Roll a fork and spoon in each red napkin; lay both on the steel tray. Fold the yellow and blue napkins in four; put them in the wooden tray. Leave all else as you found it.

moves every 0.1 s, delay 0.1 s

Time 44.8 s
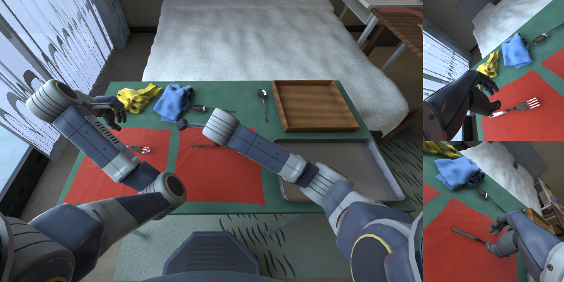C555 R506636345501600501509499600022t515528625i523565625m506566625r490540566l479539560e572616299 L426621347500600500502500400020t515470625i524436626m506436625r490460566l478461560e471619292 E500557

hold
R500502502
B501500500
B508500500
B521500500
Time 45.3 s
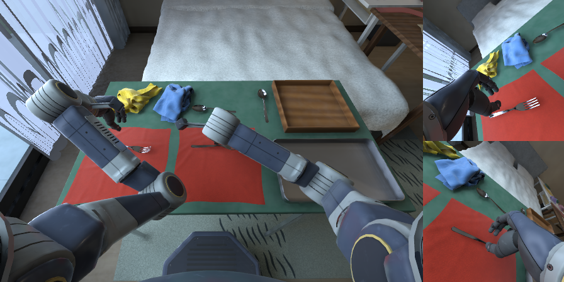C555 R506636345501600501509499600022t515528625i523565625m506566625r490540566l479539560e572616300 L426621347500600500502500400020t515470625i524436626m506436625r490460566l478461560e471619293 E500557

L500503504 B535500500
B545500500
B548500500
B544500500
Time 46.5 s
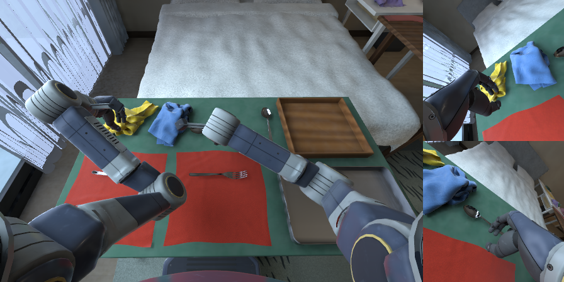C555 R506636345501600501509499600022t515528625i523565625m506566625r490540566l479539560e572616299 L426621347500600500502500400020t515470625i524436626m506436625r490460566l478461560e471619292 E500557

hold
hold
hold
hold
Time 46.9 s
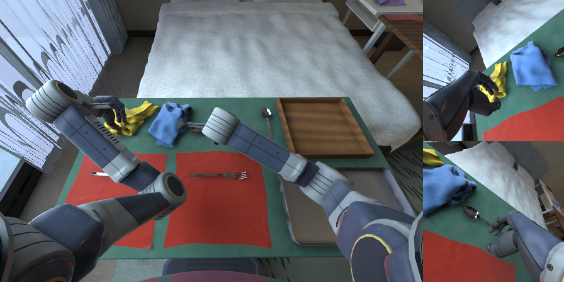C555 R506636345501600501509499600022t515528625i523565625m506566625r490540566l479539560e572616299 L426621347500600500502500400020t515470625i524436626m506436625r490460566l478461560e471619292 E500557

R503500504500498500500 L502502503t500501500i500499500m500499500
R507498505500495500500 L504502503
R511495506500492500500 L507501502
R514493508500489500500 L508501502t500501500
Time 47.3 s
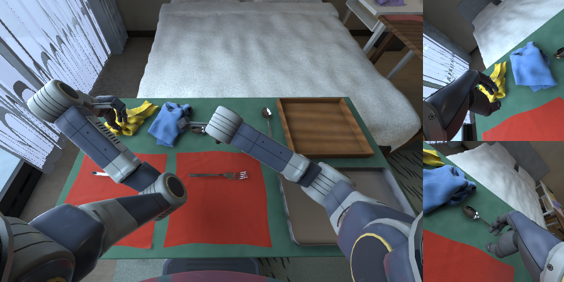C555 R508635346501600501504499600022t515528625i523565625m506566625r490540566l479539560e575616297 L427621347500600500502500400021t515471625i524435626m506435625r490460566l478461560e472619291 E500557

R517492509499486500500 L509501503
R519491510499485500500 L511501504
R520490511500484500500 L512502504
R520490511500484500500 L511502504
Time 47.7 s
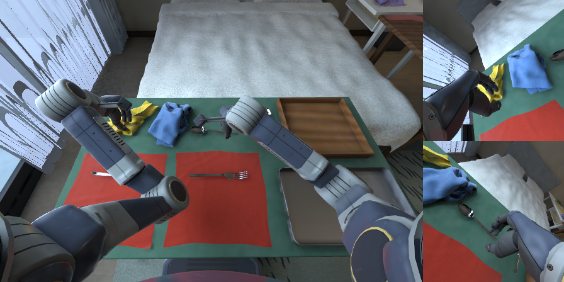C555 R515631350500600500484500599022t515528625i523565625m506566625r490540566l479539560e584614295 L431621348500600500502500400022t515472625i524435626m506435625r490460566l478461560e474620288 E500557

R519491511499484500500e523493491 L513502504
R518494510499484500500e522492491 L515502504
R517497510499484500500 L519503505500501500500
R516499510499485499500 L522504506
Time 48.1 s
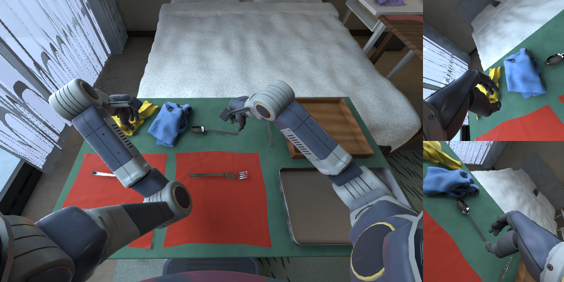C555 R524627353500600500460500592022t515528625i523565625m506566625r490540566l479539560e592611293 L438621349500600500502500400022t515472625i524435626m506435625r490460566l478461560e476621285 E500557

R515500511499485499500 L524505507
R514502511499484499500 L524505508500501500500
R514502510499484499500 L524505507
R514502510499484499500 L525504507500501500500e508503484
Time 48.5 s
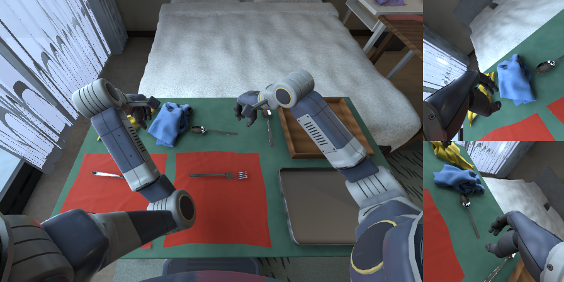C555 R530626357502600499440502580022t515528625i523565625m506566625r490540566l479539560e596607293 L448623351500600500500500400022t515472625i524435626m506435625r490460566l478461560e478622281 E500557

R515502510499484499500 L525504507e508502485
R515502510499484499500 L525505507500501500500e506503485
R514501510499484499500 L525505507
R514501510499484498500 L524505507500501500500
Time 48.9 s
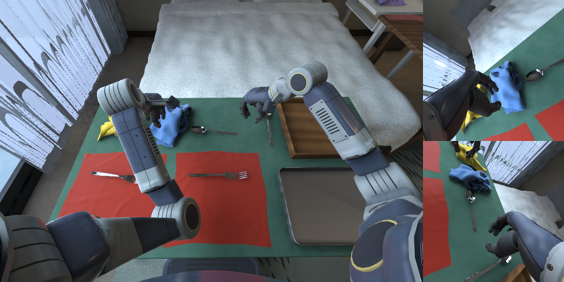C555 R537626361503600498423504564022t515528625i523565625m506566625r490540566l479539560e599603294 L459624353500600500499500400022t515472625i524435626m506435625r490460566l478461560e482622277 E500557

R514502511499485498500 L524505508
R514502511499485499500 L525505507500501500500
R514502510499484499500 L525505507
R515501511499484499500e509489500 L525505507499501500500
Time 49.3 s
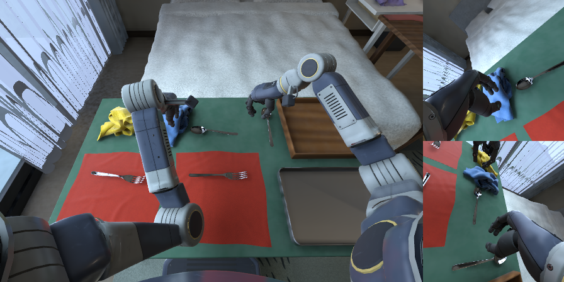C555 R543626364506600498410506544022t515528625i523565625m506566625r490540566l479539560e599599298 L470625356500600500498500400022t515472625i524435626m506435625r490460566l478461560e484622275 E500557

R514501511499484499500 L524504507
R514502511499484499500 L525505507500501499500
R514503511500484499500 L525506507
R513505511500485499500 L525507507500501500500
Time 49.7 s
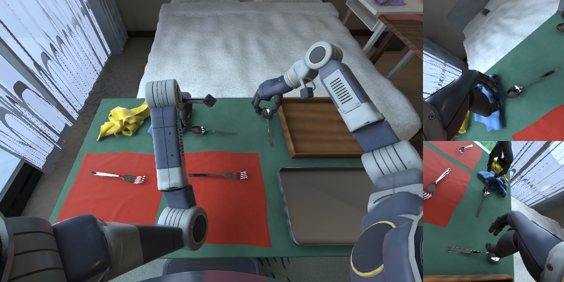C555 R550626368508600499403508521022t515528625i523565625m506566625r490540566l479539560e598593303 L481627358500600500496500400022t515472625i524435626m506435625r490460566l478461560e486621274 E500557

R512512511499488499500 L526513507
R510520511499492499500 L527519507500501500500e502505483
R508524510500495500500 L525522506e500505482
R506523508500496500500 L521521505500501500500e498506483
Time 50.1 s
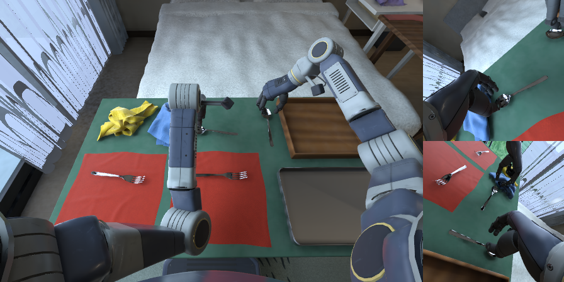C556 R555632371509600499401509505022t515528625i523565625m506566625r490540566l479539560e595592306 L493633360500600500495500400022t515472625i524435626m506435625r490460566l478461560e487620272 E500557

R504519507500497500500 L516517504
R503514507 L511513504
R502508506 L506508503
hold
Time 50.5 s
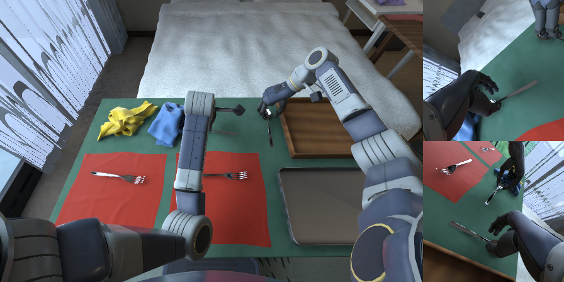C556 R557639373508600500400508502022t515528625i523565625m506566625r490540566l479539560e594593307 L500639362500600500494500400022t515472625i524435626m506435625r490460566l478461560e487621270 E500557

L500502502
hold
R500502503500499500500
R499504504 L499504502
R499506504 L499506502
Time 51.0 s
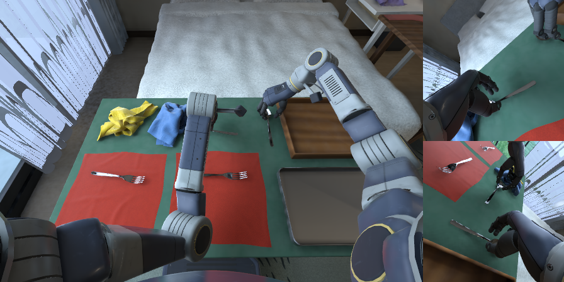C555 R557639373508600500400508501022t515528625i523565625m506566625r490540566l479539560e593593307 L500639362500600500494500400022t515472625i524435626m506435625r490460566l478461560e487621270 E500557

R499509504 L500509503
R500511503499500501500 L500511503
R500514503 L500513503
R499514504500500501500 L500514502
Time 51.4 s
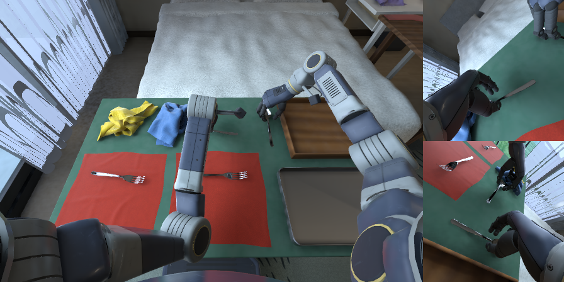C555 R557642372508600500400508501022t515528625i523565625m506566625r490540566l479539560e593595307 L500642362500600500494500400022t515472625i524435626m506435625r490460566l478461560e486622270 E500557

R499514505500499501500 L500514502500501500500
R499512504500499501500 L499512503
R499510504500500501500 L499510503
R500508504 L499508502
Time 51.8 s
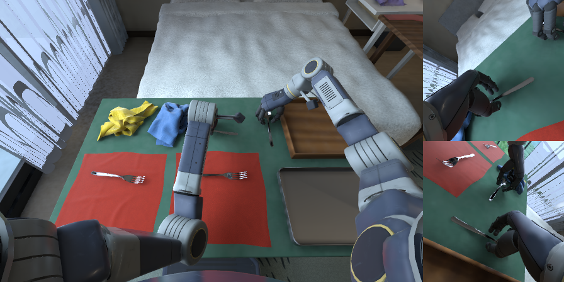C556 R556647372506600500400506500022t515528625i523565625m506566625r490540566l479539560e591596306 L500647362500600500493500400022t515472625i524435626m506435625r490460566l478461560e485623269 E500557

L500505502
hold
hold
hold
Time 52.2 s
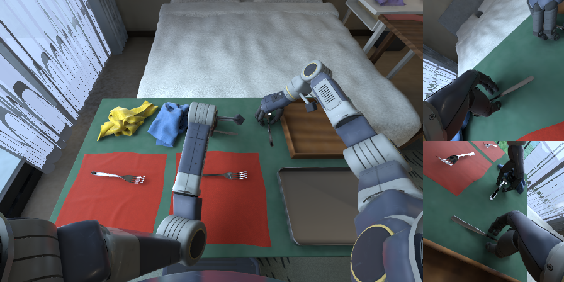C555 R556648373506600500400506501022t515528625i523565625m506566625r490540566l479539560e591596306 L500648362500600500493500400022t515472625i524435626m506435625r490460566l478461560e484623268 E500557

hold
Rt500505500i500496500m500497500 Lt500495500i500506500m500505500
Rt500506500m500496500 Lt500494500i500507500
Ri500495500m500496500 Li500507500m500506500
Rt500505500i500495500m500496500 Lt500495500i500507500m500506500
Rt500505500i500495500m500496500 Lt500495500i500507500m500506500
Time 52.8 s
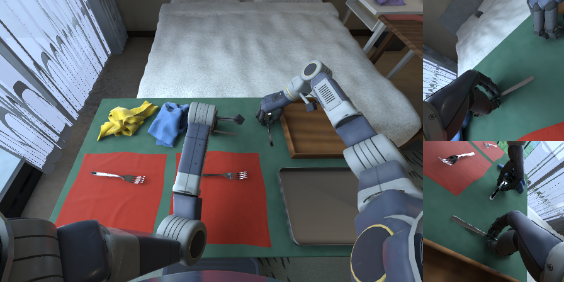C555 R556648373506600500400506501011t515534625i524560625m506561625r490540566l479539560e591596306 L500648362500600500493500400009t515466625i524443626m506442626r490460566l478461560e484623268 E500557

Rt500505500i500495500m500496500 Lt500495500i500507499m500506500
Rt500505500i500495500m501496500 Lt500495500m500506500
Rt500505500i500495500m501496500 Lt500497499i499504499m500501499
Rt500505500i500495500m500495500 Lt501492496i499505498m500502497r500500498l501500498
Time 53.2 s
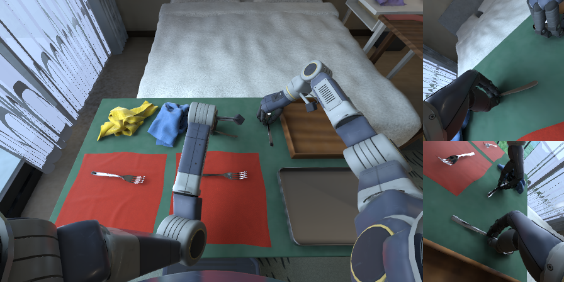C556 R556648373506600500400506501001t515539625i524555626m507556625r490540566l479539560e591596306 L500648362500600500493500400000t515462625i524448626m506448626r490460566l478461560e484623268 E500557

Rt500501499i500499499m500495500 Lt502487494i498508497m500504496r500500497
Rt500504499i499497499m500499500 Lt502487495m499505497r500500497l501500497
Rt501510496i499495498m500498498r500501498l500500499 Lr500500497
Rt502515495i498492498m499496497r500500497l501500497 Lr500500497l501500498
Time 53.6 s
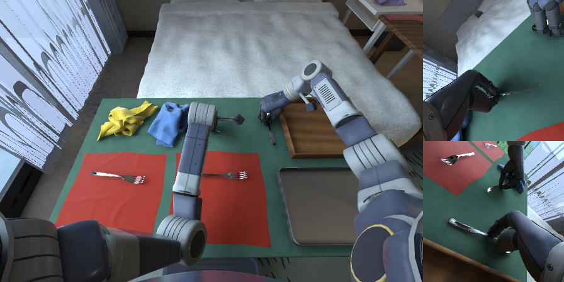C556 R556648373506600500400506501000t515541625i524553626m507554625r490540566l479539559e591596306 L500648362500600500493500400000t515457622i524451625m506449623r490460563l479461557e484623268 E500557

Rt502515495i498492497m499494497r500500497 Lr500500497l500500498
Rt502513495i498493497r500500497l501501497 Lr500500497l500500498
Ri498493497r500500497 Ll500500498
Rr500500497l500500498 Lr500499497l500499498
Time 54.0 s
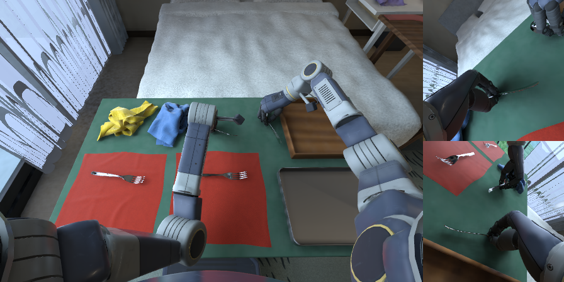C556 R556648373506600500400506501000t515546623i523551625m506553625r490540562l479540556e591596306 L500648362500600500493500400000t515457622i524450625m505449623r490460559l479461554e484623268 E500557

Rr500500497l500500498 Ll500499498
Rl500500498 Ll500499498
Rr500501497l500501498 Lr499499499
Rl500501498 Ll500499499
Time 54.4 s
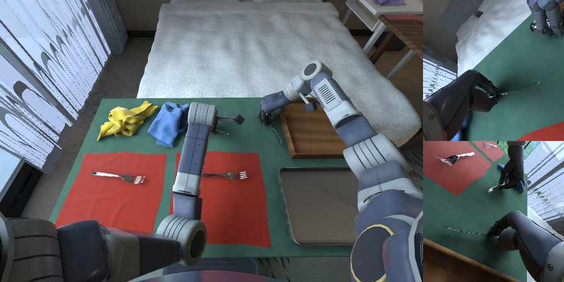C556 R556648373506600500400506501000t515546623i523551625m506553625r490540559l479540553e591596306 L500648362500600500493500400000t515457622i524450625m505449623r490459557l478459552e484623268 E500557

Rl500501498 Lr500499499
Rr500501499 Lr500498499
Rl500501499
Rr500501499
Rr499501499
Rr499501499
Rr500501499
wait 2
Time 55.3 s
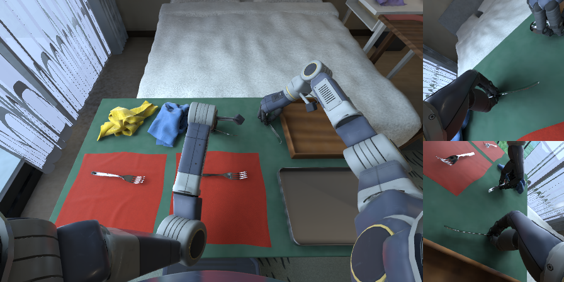C556 R556648373506600500400506501000t515546623i523551625m506553625r490543556l478542551e591596306 L500648362500600500493500400000t515457622i524450625m505449623r490457556l478459551e484623268 E500557

R499498504e515501488 L499498501
R498493503 L499493501
R498491503 L500491501
R498492503t502509497i499494498m500496498 L500491501t501493498i498505498m500502499
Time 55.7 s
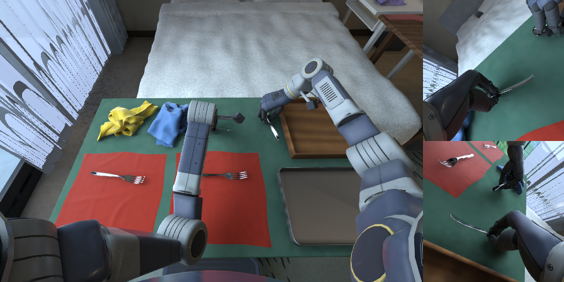C556 R556645372506600500400506501000t514546623i523551625m506553625r490543556l478542551e593595306 L500645362500600500493500400000t515457622i524451625m505449623r490457556l478459551e485623269 E500557

R499492503t501504499i499496499m500498499 L500491502t501498499i499503498m501501500
R499491503t501503499i499497499r500500501 L499491502t501496499
R498491503t501505499i499496499l501499501 L499492501t501497499i499503499
R498492503t501504499i499497499 L500492501t501498500i499502500m500501500r500500501
